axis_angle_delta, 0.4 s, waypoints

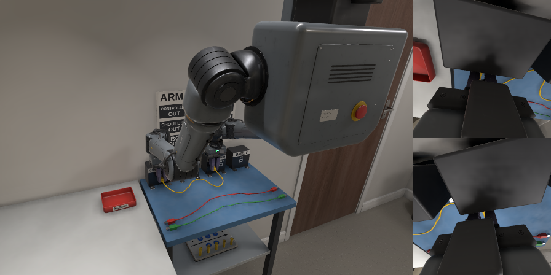R 555 -46 52, 1 0 -100, 0 -100 0, 15. L 551 227 52, 0 0 -100, 0 -100 0, 15. Base. Camera -455 511 723, 82 -41 -40, -43 -90 5

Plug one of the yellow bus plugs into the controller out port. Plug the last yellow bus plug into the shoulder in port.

right position: 0.9 0.0 0.0; rotation: 0.38 -0.92 -0.03 0.3; gripper: 0.0
left position: 0.9 0.0 0.0; rotation: -0.37 -0.93 -0.01 0.2; gripper: 0.0
base: 0.0 0.0 0.0
